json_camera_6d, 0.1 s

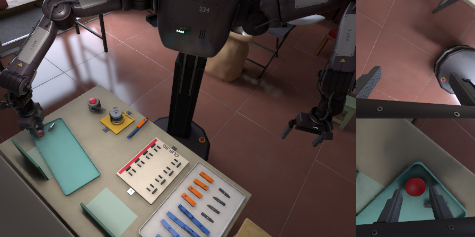R -592 51 1013, -10 63 77, -4 -77 63, 43. L 467 80 916, -11 63 77, -97 -24 6, 110. Base. Camera 908, 10 -63 -77
{"right": {"position": [-0.592, 0.051, 1.013], "rotation": [-0.994, -0.032, -0.109, -0.044, -0.775, 0.631], "gripper": 0.043}, "left": {"position": [0.467, 0.080, 0.916], "rotation": [-0.225, 0.740, -0.634, -0.969, -0.241, 0.063], "gripper": 0.110}, "base": [0.000, 0.000, 0.000]}

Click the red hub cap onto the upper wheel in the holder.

{"right": {"position": [-0.594, 0.059, 1.023], "rotation": [-0.993, -0.033, -0.109, -0.044, -0.774, 0.632], "gripper": 0.043}, "left": {"position": [0.467, 0.081, 0.916], "rotation": [-0.225, 0.739, -0.635, -0.969, -0.241, 0.063], "gripper": 0.110}, "base": [0.000, 0.000, 0.000]}
